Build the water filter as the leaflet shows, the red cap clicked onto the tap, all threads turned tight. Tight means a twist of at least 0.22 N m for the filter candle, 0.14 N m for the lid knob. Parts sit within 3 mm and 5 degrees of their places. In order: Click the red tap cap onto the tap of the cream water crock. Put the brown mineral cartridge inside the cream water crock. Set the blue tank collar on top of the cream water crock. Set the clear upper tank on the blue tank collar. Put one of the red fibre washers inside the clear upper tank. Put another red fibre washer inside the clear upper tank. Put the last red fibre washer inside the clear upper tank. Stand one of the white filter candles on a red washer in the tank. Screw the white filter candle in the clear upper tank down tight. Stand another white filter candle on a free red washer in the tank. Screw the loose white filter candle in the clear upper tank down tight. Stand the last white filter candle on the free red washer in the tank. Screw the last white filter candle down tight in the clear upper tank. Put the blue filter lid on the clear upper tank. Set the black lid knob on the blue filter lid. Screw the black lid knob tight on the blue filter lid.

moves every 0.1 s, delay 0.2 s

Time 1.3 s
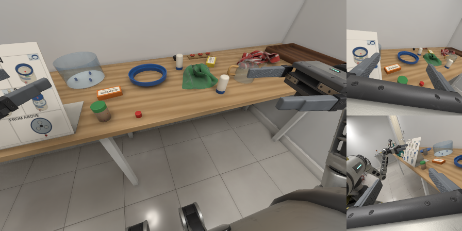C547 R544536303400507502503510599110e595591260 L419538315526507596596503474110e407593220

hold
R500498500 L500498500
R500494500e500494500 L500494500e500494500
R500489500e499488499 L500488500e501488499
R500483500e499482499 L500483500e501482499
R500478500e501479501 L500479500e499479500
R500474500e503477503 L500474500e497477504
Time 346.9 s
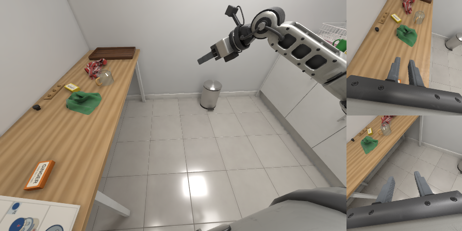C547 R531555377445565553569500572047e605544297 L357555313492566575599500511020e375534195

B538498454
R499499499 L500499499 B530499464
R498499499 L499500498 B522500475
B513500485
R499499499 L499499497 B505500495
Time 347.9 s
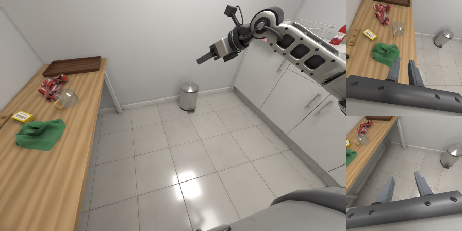C547 R530555377445565553569500572047e607544297 L357555313491565575599500511020e374533201

B554501522
L499501500 B559501524
R499501501 B563502526
B565502526
B566502527
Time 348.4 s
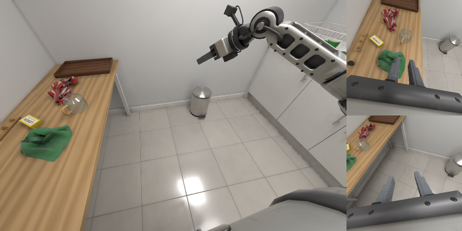C547 R530555377445565553569500572047e606544298 L357555312492565575599500511020e374533201

B566501527
B564501526
B559501524
B553502522
B546501519
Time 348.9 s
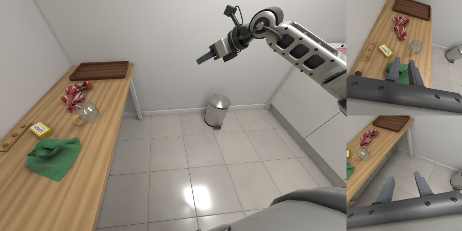C547 R530555377445565553569500572047e608544294 L357556312492565575599500511020e374532199

R501499499 L501499500 B538501515
B529500512
B519500508
B508500504
hold
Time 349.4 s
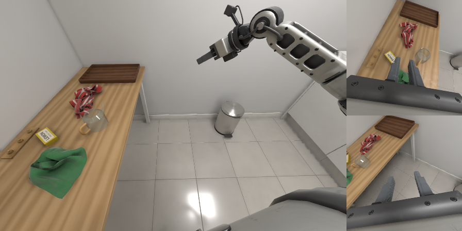C547 R530555377445565553569500572047e607544296 L357556312492566575599500511020e374533200

hold
hold
hold
hold
hold
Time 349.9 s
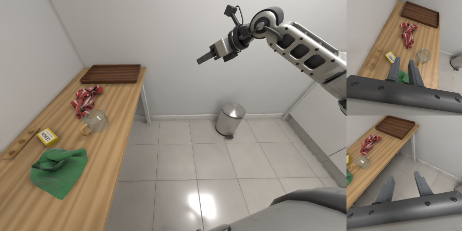C547 R530555377445565553569500572047e606544298 L357555313492565575599500511020e374533201

L495500498500497500503
L489503496500493500508
L480519492501491500500
L473537489501490501505
L470544488501489501500
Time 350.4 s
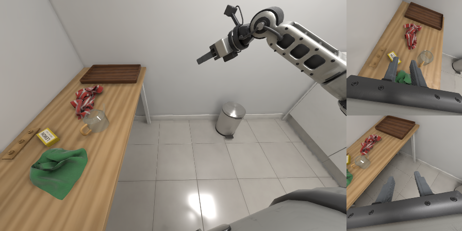C547 R530555377445565553569500572047e606544298 L354557311487565575598500518028e374531200

L470545488500489500505
L470545488500489500500
L471545488501490501506
L471544488501490501500
L471545487500489500505
